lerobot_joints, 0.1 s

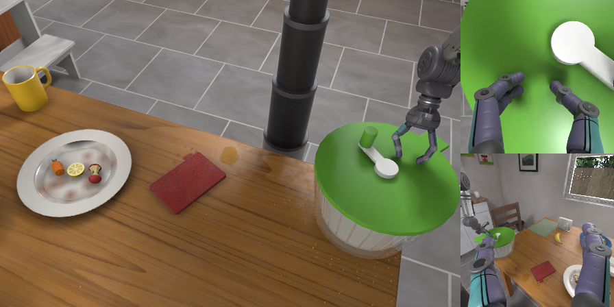R joints 126 112 45 128 -22 -44 -3, 258 -204 1328, 42 90 -7, 90 -41 11, 83, tips 0 -50 96, 8 49 97, -8 49 97. L joints 50 69 38 93 -30 44 61, 149 410 964, 44 26 -86, 34 -93 -11, 25, tips 0 18 96, 8 -18 97, -8 -18 97. Torso joints 629. Camera 708 528 1498, -43 -49 -76, -76 65 0
{"right_j1.pos": 126.0, "right_j2.pos": 112.5, "right_j3.pos": 44.7, "right_j4.pos": 127.8, "right_j5.pos": -22.1, "right_j6.pos": -44.3, "right_j7.pos": -3.2, "right_grip.pos": 100, "right_thumb_x.pos": 0.0, "right_thumb_y.pos": -49.8, "right_thumb_z.pos": 96.1, "right_index_x.pos": 7.6, "right_index_y.pos": 49.0, "right_index_z.pos": 96.9, "right_middle_x.pos": -7.6, "right_middle_y.pos": 49.0, "right_middle_z.pos": 96.9, "left_j1.pos": 50.4, "left_j2.pos": 69.1, "left_j3.pos": 37.9, "left_j4.pos": 93.4, "left_j5.pos": -29.6, "left_j6.pos": 43.9, "left_j7.pos": 61.1, "left_grip.pos": 30, "left_thumb_x.pos": 0.0, "left_thumb_y.pos": 18.4, "left_thumb_z.pos": 96.2, "left_index_x.pos": 7.6, "left_index_y.pos": -17.9, "left_index_z.pos": 96.6, "left_middle_x.pos": -7.6, "left_middle_y.pos": -18.4, "left_middle_z.pos": 96.7, "t1.pos": 628.5}

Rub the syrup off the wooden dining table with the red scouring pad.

{"right_j1.pos": 126.1, "right_j2.pos": 112.3, "right_j3.pos": 44.6, "right_j4.pos": 127.7, "right_j5.pos": -22.0, "right_j6.pos": -44.2, "right_j7.pos": -3.2, "right_grip.pos": 100, "right_thumb_x.pos": 0.0, "right_thumb_y.pos": -49.8, "right_thumb_z.pos": 96.1, "right_index_x.pos": 7.6, "right_index_y.pos": 49.0, "right_index_z.pos": 96.9, "right_middle_x.pos": -7.6, "right_middle_y.pos": 49.0, "right_middle_z.pos": 96.9, "left_j1.pos": 50.8, "left_j2.pos": 68.1, "left_j3.pos": 37.9, "left_j4.pos": 92.9, "left_j5.pos": -28.2, "left_j6.pos": 43.8, "left_j7.pos": 60.4, "left_grip.pos": 32, "left_thumb_x.pos": 0.0, "left_thumb_y.pos": 19.5, "left_thumb_z.pos": 96.9, "left_index_x.pos": 7.6, "left_index_y.pos": -18.1, "left_index_z.pos": 96.6, "left_middle_x.pos": -7.6, "left_middle_y.pos": -18.8, "left_middle_z.pos": 96.7, "t1.pos": 628.4}
